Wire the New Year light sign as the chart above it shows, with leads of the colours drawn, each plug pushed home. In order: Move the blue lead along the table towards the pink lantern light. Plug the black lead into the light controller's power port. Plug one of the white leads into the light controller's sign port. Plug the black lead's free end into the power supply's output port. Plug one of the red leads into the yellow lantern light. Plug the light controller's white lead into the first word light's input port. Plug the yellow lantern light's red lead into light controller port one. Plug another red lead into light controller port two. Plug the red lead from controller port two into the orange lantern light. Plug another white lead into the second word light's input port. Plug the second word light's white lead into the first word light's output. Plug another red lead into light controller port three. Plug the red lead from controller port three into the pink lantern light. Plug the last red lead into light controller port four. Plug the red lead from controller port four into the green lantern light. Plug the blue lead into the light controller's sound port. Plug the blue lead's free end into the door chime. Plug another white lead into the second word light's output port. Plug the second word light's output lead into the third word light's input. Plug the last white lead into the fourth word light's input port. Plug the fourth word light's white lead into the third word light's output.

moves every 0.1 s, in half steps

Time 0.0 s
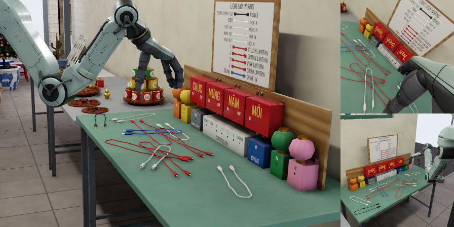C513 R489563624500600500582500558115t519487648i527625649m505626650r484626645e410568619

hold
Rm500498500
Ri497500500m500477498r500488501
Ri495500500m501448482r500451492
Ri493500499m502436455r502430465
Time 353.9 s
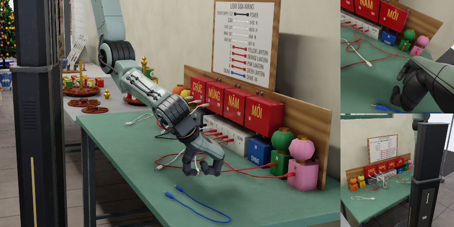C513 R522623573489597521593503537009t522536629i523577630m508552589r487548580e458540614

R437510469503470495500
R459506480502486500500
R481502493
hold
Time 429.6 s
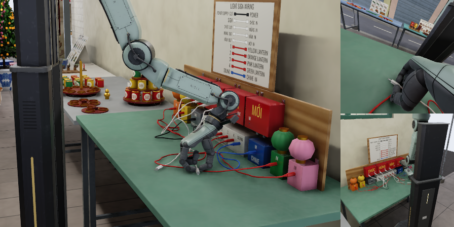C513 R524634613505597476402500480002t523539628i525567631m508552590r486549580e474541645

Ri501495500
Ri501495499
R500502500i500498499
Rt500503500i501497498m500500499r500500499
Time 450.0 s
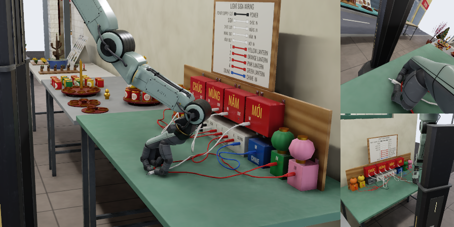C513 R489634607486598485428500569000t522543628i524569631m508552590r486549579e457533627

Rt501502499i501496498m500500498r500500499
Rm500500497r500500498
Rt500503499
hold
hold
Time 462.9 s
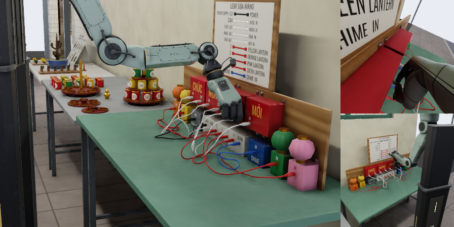C513 R558601660516595525537518409000t519546628i524567632m508554575r486552567e449539657

R502496502
R504494501t505517490i504481487
R505496503t504513493i503485490m500501499r500500499
R507498505t504515492i503484489
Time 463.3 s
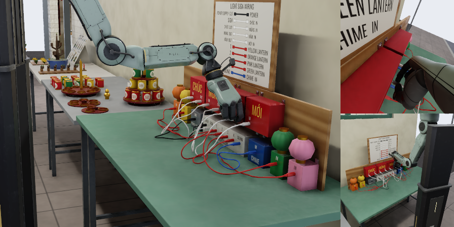C513 R558601660517595525537517409000t519546628i526567633m508554575r486552567e448539657

R507500505t505517490i503482487m500500501
R507498505502498498500t505519489i502480486
R509498505t506521487i503478484r500500501
R510498503
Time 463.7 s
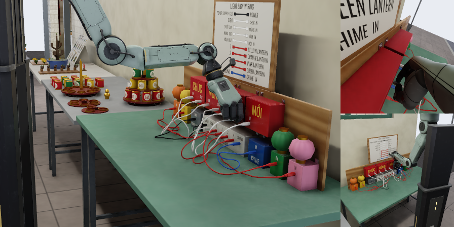C513 R559601661518595525538517409000t518546628i524567632m508554576r486552567e449539657

R510496503
R510494503
R509494505
R509494507
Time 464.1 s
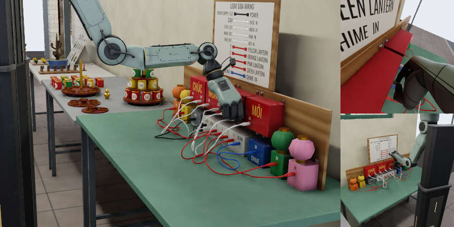C513 R559601661518595525538517409000t518546628i524567632m508554576r486552567e449539657

R509496507
R511498505
hold
hold
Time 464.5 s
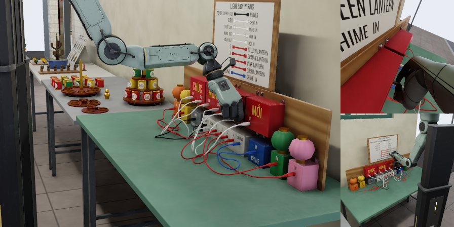C513 R559601661518595525538517409000t518546628i524567632m508554576r486552567e449539657

R509496507
R509494507
R509498507
R509500509
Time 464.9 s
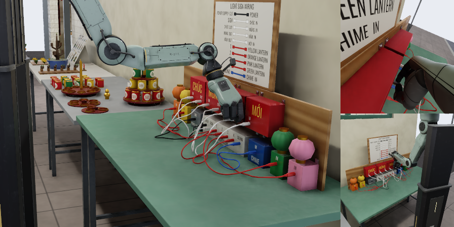C513 R559601661518595525538517409000t518546628i524567632m508554576r486552567e449539657

R509496509
R509494509
R509498509
R508500511
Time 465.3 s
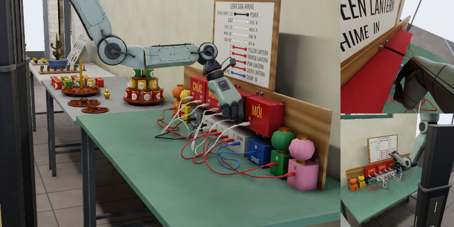C513 R559601661518595525538517409000t518546628i524567632m508554576r486552567e449539657

R508496511
hold
hold
R510500511
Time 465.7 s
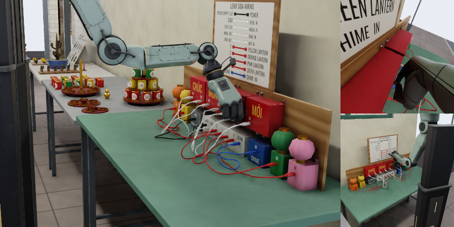C513 R559601661518595525537517409000t518546628i524567632m508554576r486552567e449539657

R510498511
R509496509
hold
hold
R509498509t506520488
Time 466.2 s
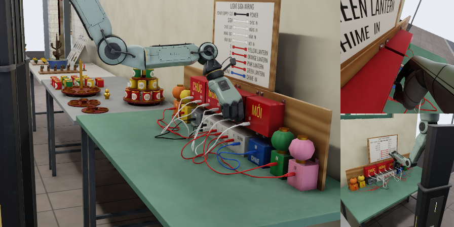C513 R559601661518595525537517409000t518546628i524567632m508554576r486552567e449539657

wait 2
R509496509
hold
R509494509
hold
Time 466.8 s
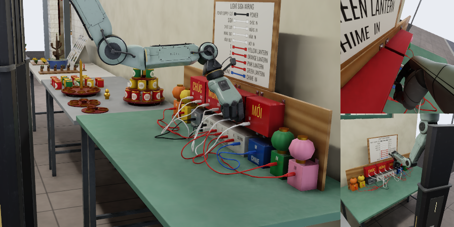C513 R559601661518595525537517409000t518546628i524567632m508554576r486552567e449539657

R509494507
R509492507
hold
R509492507
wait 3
R509492507500502498500
